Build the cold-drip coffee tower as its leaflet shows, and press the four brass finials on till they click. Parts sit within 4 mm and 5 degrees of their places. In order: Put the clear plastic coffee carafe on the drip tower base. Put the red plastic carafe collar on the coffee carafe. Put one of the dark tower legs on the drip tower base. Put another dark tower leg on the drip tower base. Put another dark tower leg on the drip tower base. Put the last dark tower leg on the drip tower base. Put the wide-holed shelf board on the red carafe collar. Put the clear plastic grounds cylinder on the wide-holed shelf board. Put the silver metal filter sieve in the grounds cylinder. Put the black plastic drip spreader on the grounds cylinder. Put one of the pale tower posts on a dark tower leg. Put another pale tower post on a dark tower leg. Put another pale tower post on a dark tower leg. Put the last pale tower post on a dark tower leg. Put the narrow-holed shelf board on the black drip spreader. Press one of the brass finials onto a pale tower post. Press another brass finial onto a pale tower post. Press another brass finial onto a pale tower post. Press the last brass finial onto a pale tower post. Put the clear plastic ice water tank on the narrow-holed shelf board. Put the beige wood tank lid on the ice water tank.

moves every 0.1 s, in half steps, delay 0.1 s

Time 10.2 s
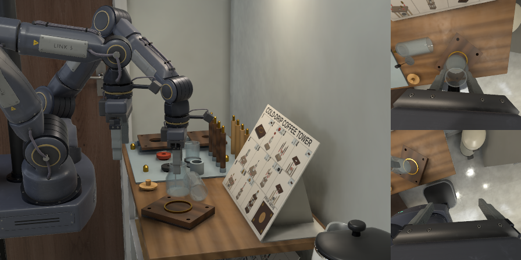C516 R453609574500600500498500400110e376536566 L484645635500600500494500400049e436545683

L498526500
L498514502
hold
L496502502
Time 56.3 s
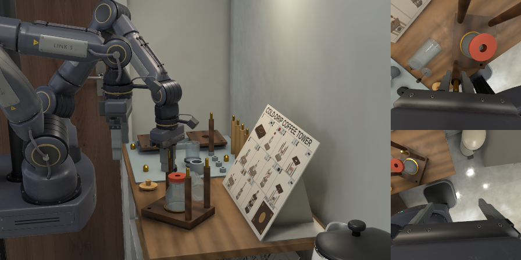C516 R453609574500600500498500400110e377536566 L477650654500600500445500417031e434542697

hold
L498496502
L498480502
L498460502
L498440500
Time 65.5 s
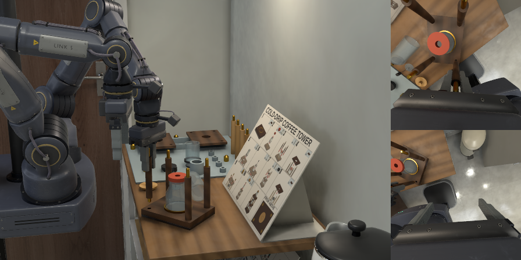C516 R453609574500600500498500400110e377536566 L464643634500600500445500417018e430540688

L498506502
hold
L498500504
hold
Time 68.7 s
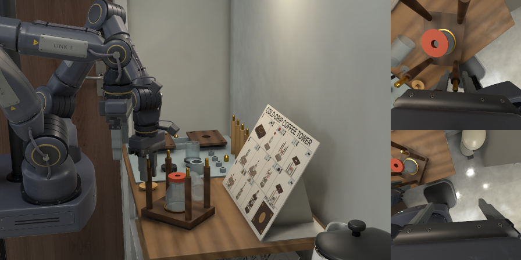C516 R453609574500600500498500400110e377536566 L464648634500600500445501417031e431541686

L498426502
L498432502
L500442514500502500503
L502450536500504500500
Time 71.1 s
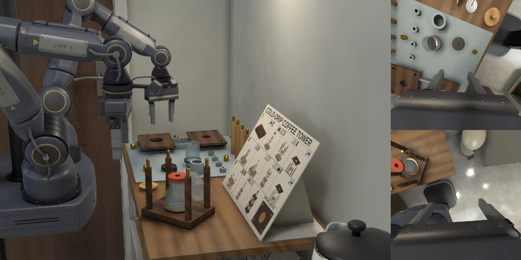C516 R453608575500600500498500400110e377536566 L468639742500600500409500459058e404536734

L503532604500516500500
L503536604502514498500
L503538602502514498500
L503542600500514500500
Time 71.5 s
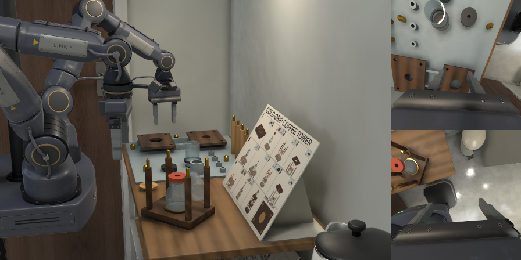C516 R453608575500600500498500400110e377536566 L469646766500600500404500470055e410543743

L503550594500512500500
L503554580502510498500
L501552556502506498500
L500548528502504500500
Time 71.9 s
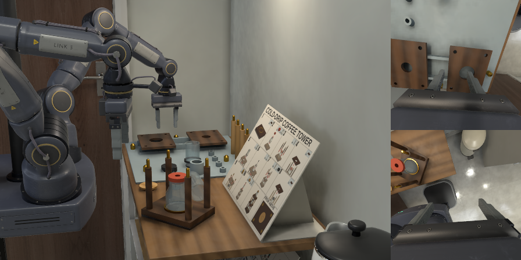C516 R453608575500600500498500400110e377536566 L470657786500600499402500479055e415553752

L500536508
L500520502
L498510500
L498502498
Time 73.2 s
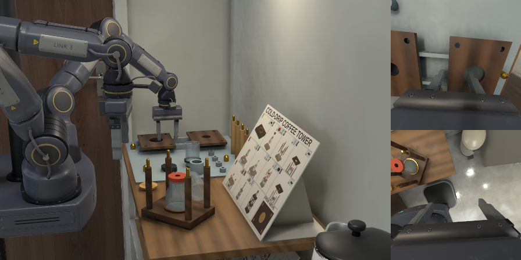C516 R453608575500600500498500400110e377536566 L470670790500600500402500481055e420561757

L498510498
hold
hold
L498498500500500500474
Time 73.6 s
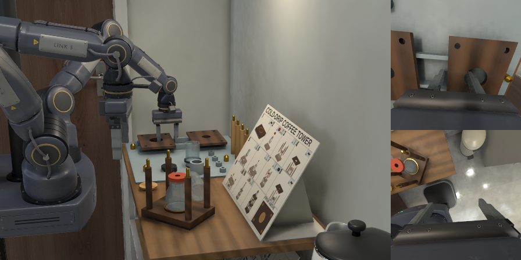C516 R453608575500600500498500400110e377536566 L470673790500600500402500481055e420562758

hold
hold
hold
hold
hold
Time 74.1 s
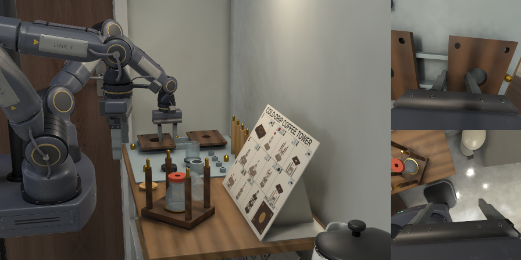C516 R453608575500600500498500400110e377536566 L470673790500600500402500481038e420562758

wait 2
L498494498
L498480498
L500460494500498500500
L502444474500496500500
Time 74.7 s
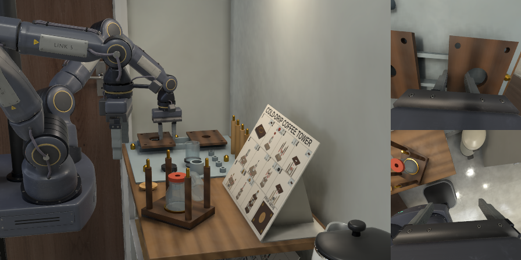C516 R453608575500600500498500400110e377536566 L470670790500600500402500481038e420562757

L506436450500494500500
L509436428500490500500
L511440412498488502500
L511446406498488502500
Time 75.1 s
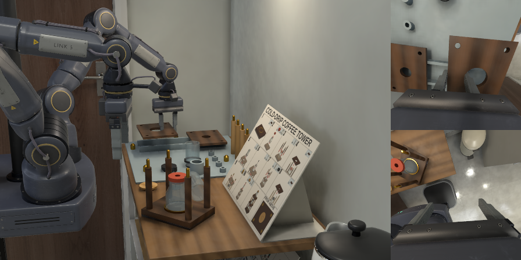C516 R453608575500600500498500400110e376536566 L472657778501600500403501475038e416552751

L511452402500486500500
L511454400500484500500
L513458400500484500500
L513462402498484502500
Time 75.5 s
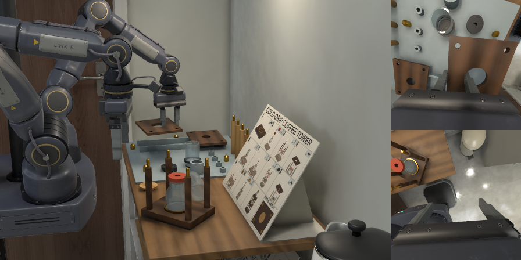C516 R453608575500600500498500400110e377536566 L475647757501600500407501464038e413543741

L513462398498484502500
L513462396500484500500
L511464398500482500500
L511468400498482500500
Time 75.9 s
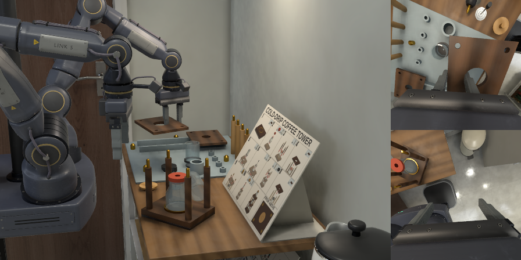C516 R453608575500600500498500400110e377536566 L478639734500600501412501453038e412538733

L513470398498482500500
L513470396500482500500
L513470396500482500500
L513472396498482500500
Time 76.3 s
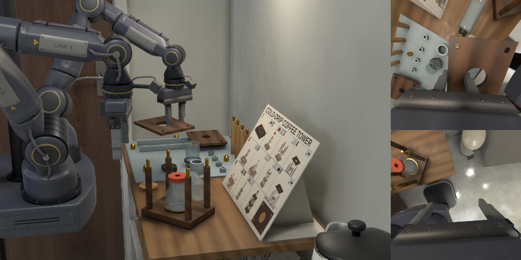C516 R453608575500600500498500400110e377536566 L481633712500600501419501441038e414536726

L513474396498482500500
L513476396500482500500
L513478394500482500500
L513480396498484500500
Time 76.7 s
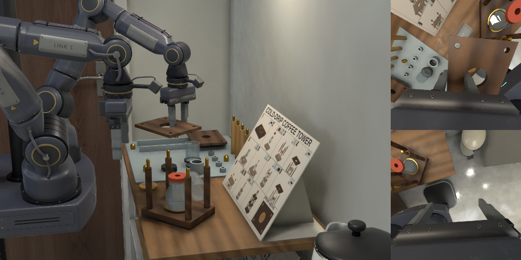C516 R453609575500600500498500400110e377536566 L484628690500600501428501430038e418535718

L513480394498484500500
L513484394500486500500
L513488396500488500500
L513494396498488500500
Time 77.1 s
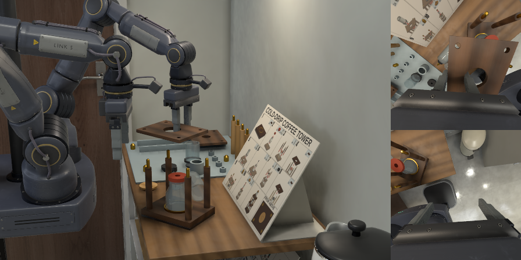C516 R453609574500600500498500400110e377536566 L488624666500600501437501423038e425536707

L511502400498488500500
L509514416498490500500
L507522436498494500500
L504528466500496498500
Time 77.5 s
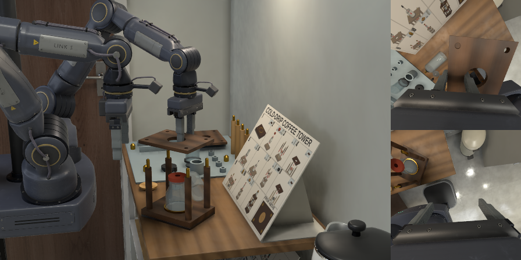C516 R453609574500600500498500400110e377536566 L490626646500600500443500418038e432541694

L500532488
L498524500
L498512502498500500500
L498504502
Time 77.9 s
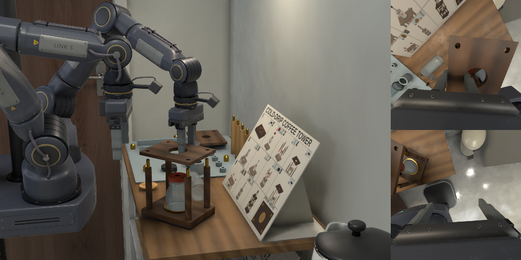C516 R453609574500600500498500400110e377536566 L491632643500600500444501417038e435543689

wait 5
L496498502
hold
hold
L498498502
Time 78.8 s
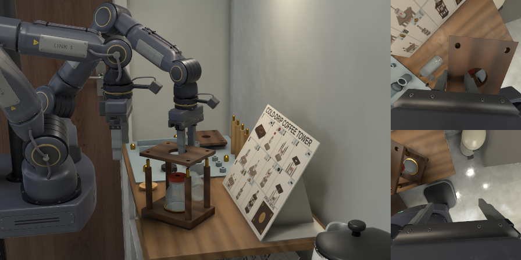C516 R453609574500600500498500400110e377536566 L491633643500600500444500417038e435543690

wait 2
L496500504
L496502506500500502500
L498504506
L498506504
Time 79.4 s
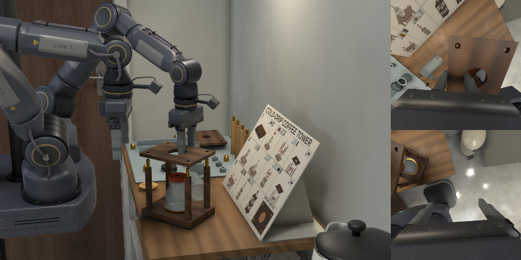C516 R453609574500600500498500400110e377536566 L491634644500600500444500417038e436543690

L496506504
L496508504
L498508502
L498508500
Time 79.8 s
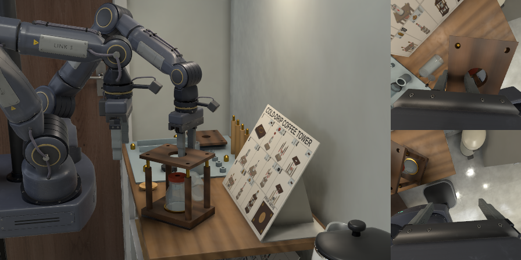C516 R453609574500600500498500400110e377536566 L491636644499600500444500417038e436544690

L498508500
L498510502
L498510502
L496508502
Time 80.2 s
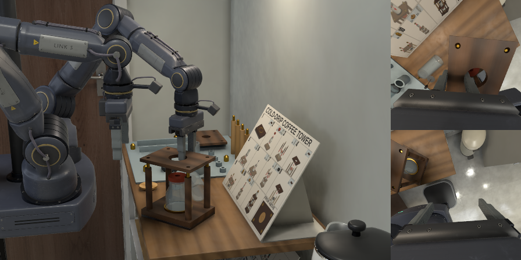C516 R453609574500600500498500400110e377536566 L491638644499600500444500417038e437545689

L496508500
L498508500
L498510502
L496508502
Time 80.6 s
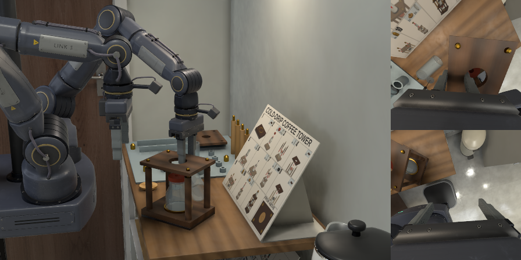C516 R453609574500600500498500400110e377536566 L491640644499600500444500417038e438545689

L496508502
L498508500
hold
L496502502
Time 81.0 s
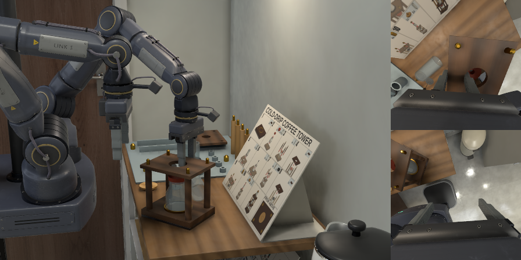C516 R453609574500600500498500400110e377536566 L491642644500600500444500417038e439546689

hold
hold
L498498502
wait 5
L498498502500500500515
hold
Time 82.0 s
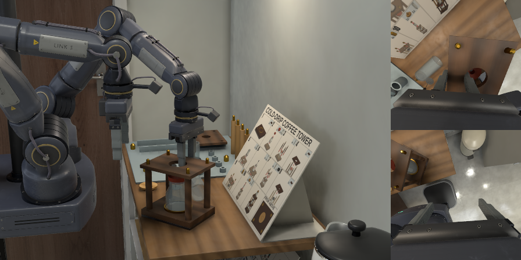C516 R453609574500600500498500400110e377536566 L491642644500600500444500417038e439546689

hold
hold
hold
hold
L496488500
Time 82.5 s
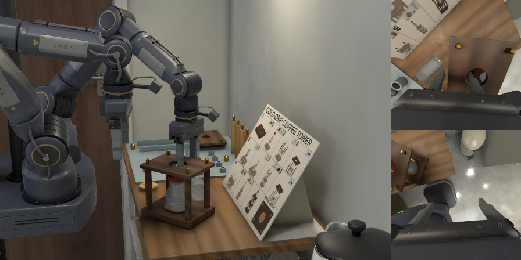C516 R453609574500600500498500400110e377536566 L491642644500600500444500417053e439546689

L496468502
L498450506
L498442516500500500505
L500446538
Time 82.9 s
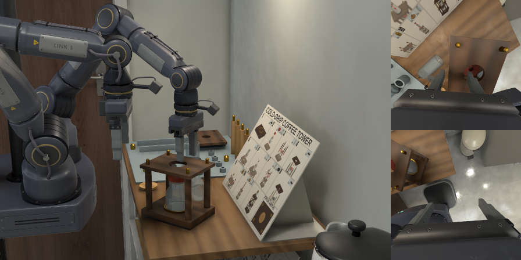C516 R453609574500600500498500400110e376536566 L491636645500600500444500417053e436544690

L501452570
L501466596500500500509
L503480608500502500500
L503492612500502500504
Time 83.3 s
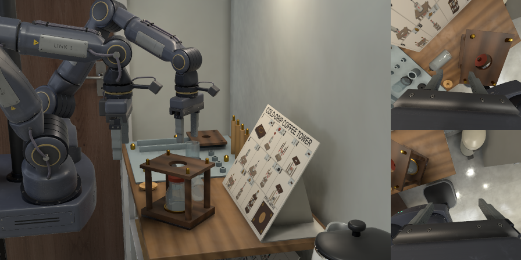C516 R453609574500600500498500400110e377536566 L491626658500600500444500417062e431540699

L503500612
L503504614
L503510610
L501516612500502500500
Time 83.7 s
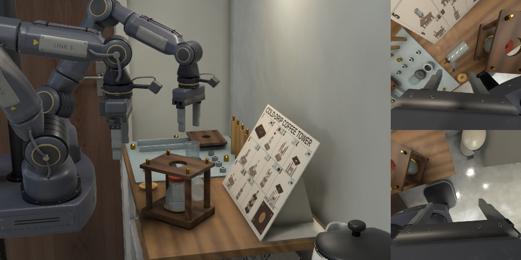C516 R453609575500600500498500400110e377536566 L493626682500600500444499417066e426538711

L503518610
L503522608502502500504
L503528610
L503534606
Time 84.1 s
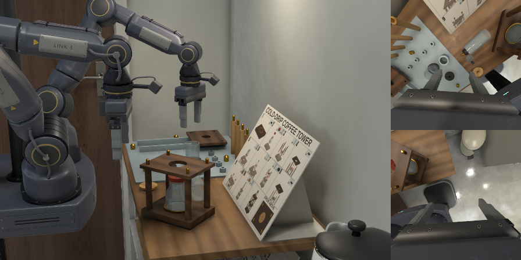C516 R453609575500600500498500400110e377536566 L494630706499600500443499418066e424539721

L503540604
L501548592500500498504
L499558578500500498497
L500556552
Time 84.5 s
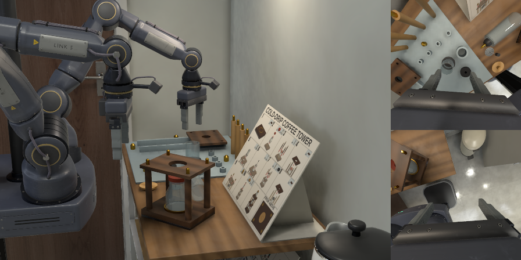C516 R453608575500600500498500400110e377536566 L494640728500600500442500418070e426543728

L500550526
L500538508
L498524502
L498510500
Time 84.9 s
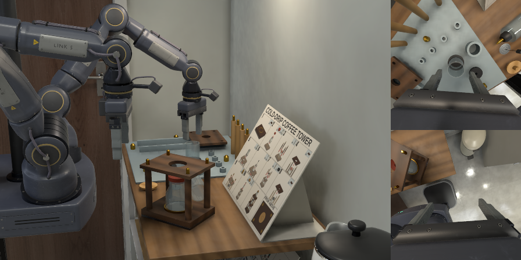C516 R453608575500600500498500400110e376536566 L495651736500600500442500418067e430548732

L498502500500502500500
hold
L498498498500500500500
hold
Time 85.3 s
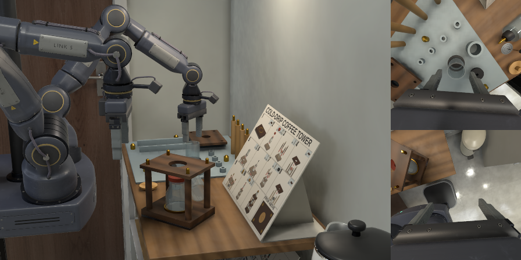C516 R453608575500600500498500400110e376536566 L495652736500600500441500419067e431548732

hold
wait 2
L500500498
hold
hold
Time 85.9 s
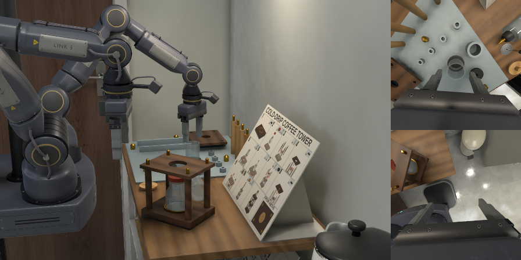C516 R453608575500600500498500400110e376536566 L495652735500600500442500419067e431548732

L498498500
hold
L498502500
L498518502
L498534502
L498542502
L498540500
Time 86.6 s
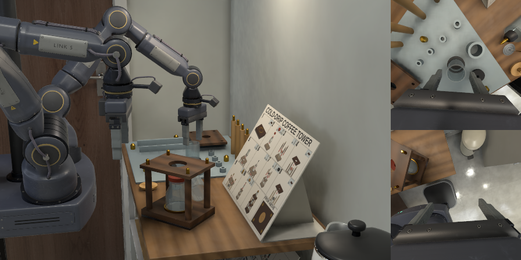C516 R453608575500600500498500400110e376536566 L495656735500600500442500419067e433550732

L496530500
L498516500
hold
hold
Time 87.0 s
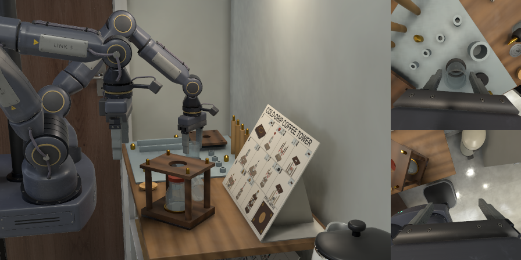C516 R453608575500600500498500400110e376536566 L495663736500600500442500419067e436553733

L498498500500500500472
hold
hold
L500498500
hold
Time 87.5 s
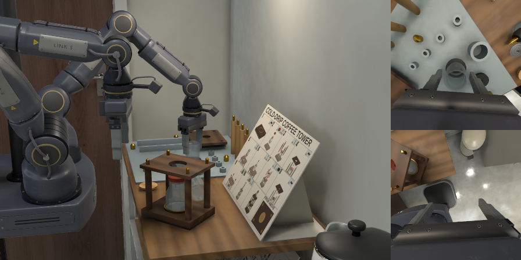C516 R453608575500600500498500400110e376536566 L495663736500600500442500419061e436553733

hold
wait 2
L498496500
L498478500
L498454496
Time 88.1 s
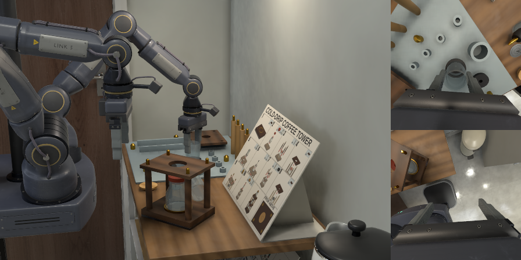C516 R453609575500600500498500400110e376536566 L495663736499600500442500419051e436553733

L496428480
L494414462
L493412440
L491420424500498500500
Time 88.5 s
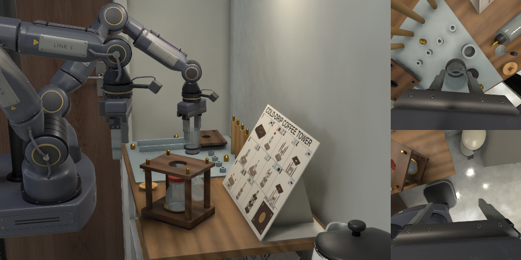C516 R453608575500600500498500400110e376536566 L494647730500600500442500419051e430546730

L489430412
L489438404
L489448402
L487452400
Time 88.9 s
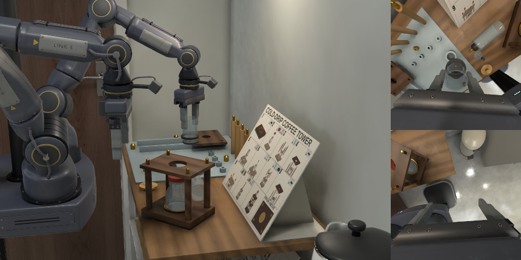C516 R453608575500600500498500400110e377536566 L492633711500600500442500418051e424540723

L487458398500498500500
L487460394
L487466396
L487468396
